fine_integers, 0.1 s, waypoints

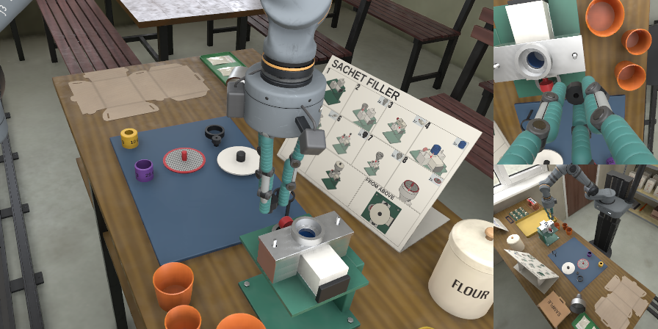R 526 -280 268, 1 1 -100, -86 -51 -1, 23. Base. Camera 206 -679 710, 45 66 -60, 85 -52 7
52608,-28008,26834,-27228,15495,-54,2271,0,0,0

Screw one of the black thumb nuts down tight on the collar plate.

52499,-29781,26672,-27126,15661,3,163,5,36,-5
